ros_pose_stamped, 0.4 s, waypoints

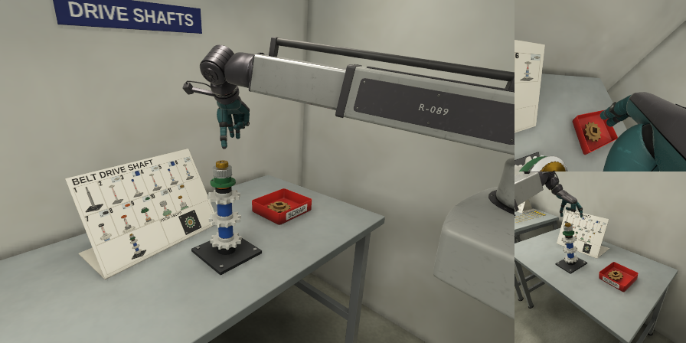R 682 277 361, -1 -1 -100, 72 -70 0, 93, tips 15 -10 122, 24 104 119, 6 105 123, -8 31 78, -18 32 71. Base. Camera -82 680 560, 79 -51 -33, -55 -84 -1
pose: {position: {x: 0.6822, y: 0.2773, z: 0.3606}, orientation: {x: 0.921, y: 0.390, z: -0.005, w: 0.005}}
gripper: {position: 0.0931}
thumb: {thumb_x: 0.0148, thumb_y: -0.0095, thumb_z: 0.1217}
index: {index_x: 0.0236, index_y: 0.1039, index_z: 0.1190}
middle: {middle_x: 0.0065, middle_y: 0.1048, middle_z: 0.1228}
ring: {ring_x: -0.0085, ring_y: 0.0314, ring_z: 0.0782}
little: {little_x: -0.0185, little_y: 0.0321, little_z: 0.0706}
base: {forward: 0.0000, left: 0.0000, turn_left: 0.000}

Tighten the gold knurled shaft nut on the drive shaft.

pose: {position: {x: 0.7256, y: 0.1714, z: 0.3877}, orientation: {x: 0.810, y: 0.587, z: -0.006, w: 0.005}}
gripper: {position: 0.0927}
thumb: {thumb_x: 0.0148, thumb_y: -0.0096, thumb_z: 0.1216}
index: {index_x: 0.0235, index_y: 0.1039, index_z: 0.1191}
middle: {middle_x: 0.0064, middle_y: 0.1047, middle_z: 0.1228}
ring: {ring_x: -0.0085, ring_y: 0.0312, ring_z: 0.0775}
little: {little_x: -0.0181, little_y: 0.0326, little_z: 0.0705}
base: {forward: 0.0001, left: 0.0001, turn_left: 0.000}
